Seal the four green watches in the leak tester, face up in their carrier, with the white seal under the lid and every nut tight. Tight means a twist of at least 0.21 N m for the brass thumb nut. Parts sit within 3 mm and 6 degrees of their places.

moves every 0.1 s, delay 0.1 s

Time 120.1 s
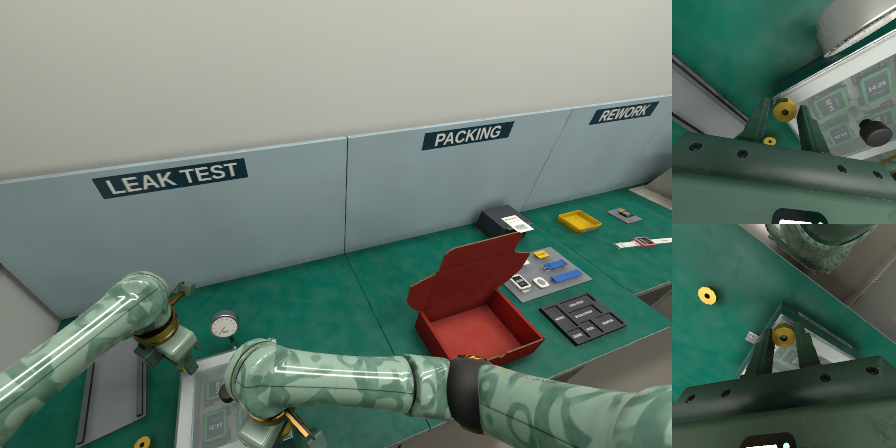C539 R477649292499600500448500415026e548608293 L422648319500600500595500467036e394588252

R500499500499556501500 L500500500500442500500
R500499500499556502500e499507488 L500500500499442500500
R500499500500555502500 L501500499499443500500
R499499500500554502500 L501499500500443501500
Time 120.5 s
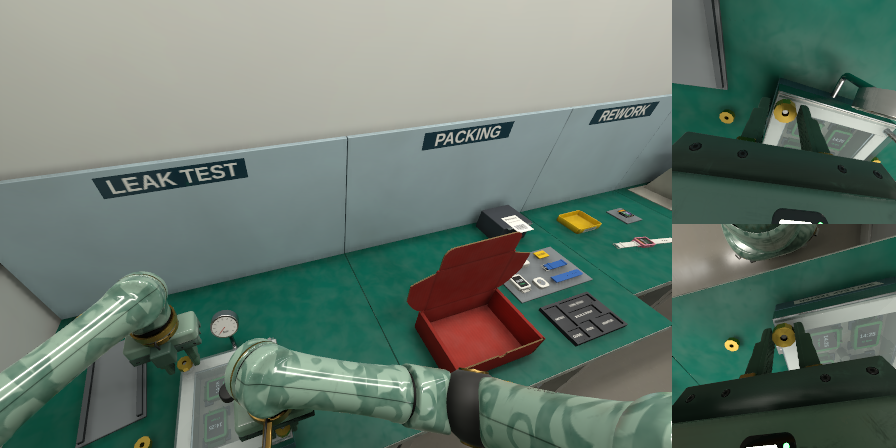C539 R477649292500600500402500479026e547610289 L422648319501600500587500549036e394588252

R499499500500545501500 L500499500500442501500
R499499500500533501510 L500499500500442500500
L500500500499443500500
R500499499500497501500 L500500500499443500500e503503499
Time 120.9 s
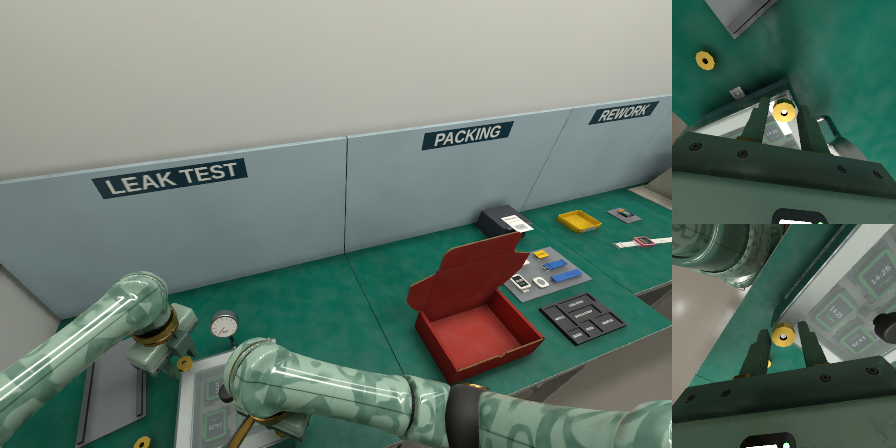C539 R477649293500600500407500536036e546612285 L422648319500600500522500597036e394588252

R501500499500473500500 L500500500500443500500
R501500499500455500500 L501500499500442500500
R500500500500446500500e503495511 L500500499499442500500
R500500500500445499500 L500499500499443500500
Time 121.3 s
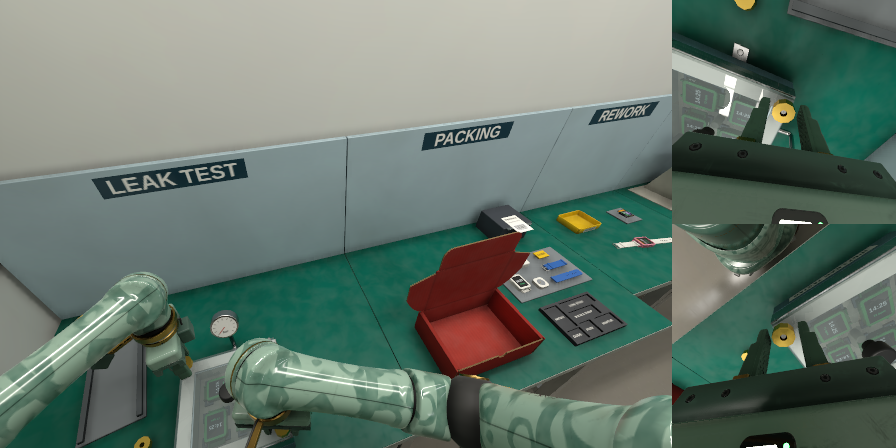C539 R477649292499600500400499493036e547611287 L422648319500600500443500582036e395589252

R500500500501444499500 L501499500500442500500
R500500499501445500500e502495509 L501499500500442500500
R501499500500445500500 L500500499499443500500
R501499500500445499500e501495508 L500500499499444500500
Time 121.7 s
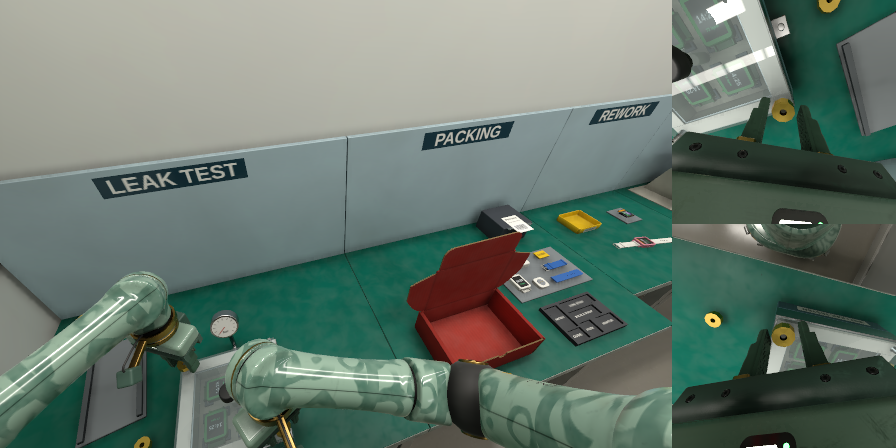C539 R477649292499600500436499423036e548609292 L422648319500600500401500513036e395590252

R500500500501445499500 L500500500500453500500
R500500499501444499500 L500499500500465500479
R500500500500444499500e500496507 L500499500500484500500
R500500500500445499500 L499499500500503501500
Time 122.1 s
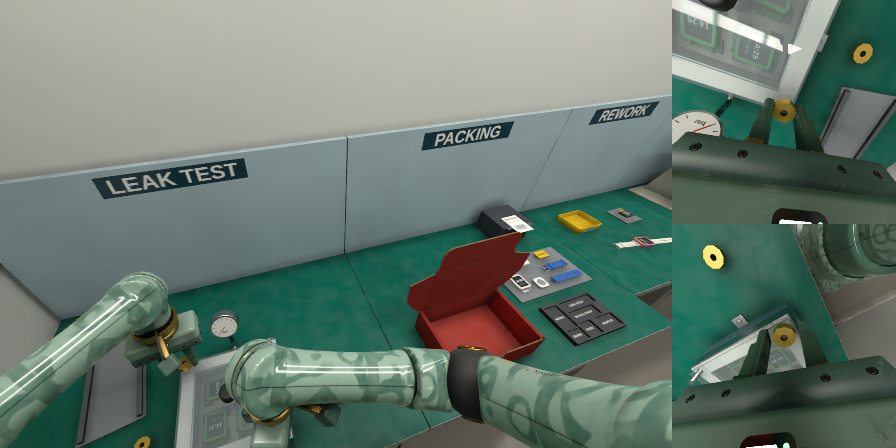C539 R477649292499600500511500401036e548606295 L422648319501600500411501454026e395590252

R500500500500445499500 L499499500500528500500
R500499500501444499500e501495505 L499499500500547500500
R501500500501445500500 L499499500501556500500
R500500500500445500500 L499499500501558500500e501502499
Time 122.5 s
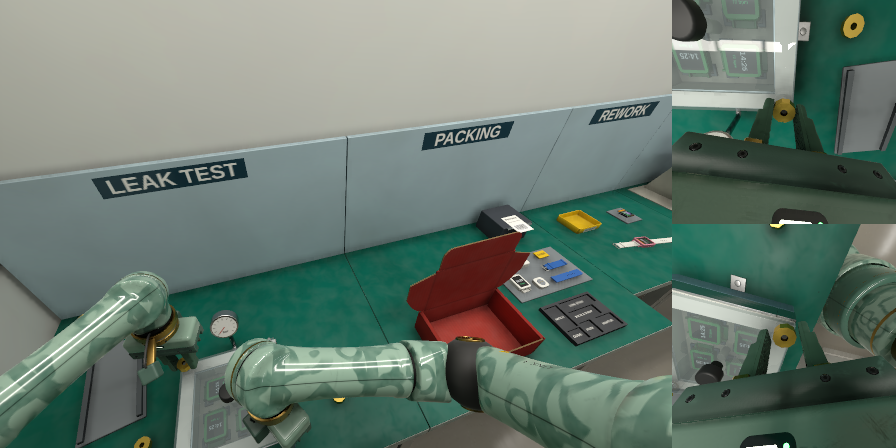C539 R477649292499600500579500439036e548605298 L422648319501600499400501497026e395590252

R500500500500444499500 L499499500501559500500
R500499499501444499500e499497504 L499499500501559500500
R500499499501445500500 L499499500501558500500
R500500499500449500500 L499499500501554500500
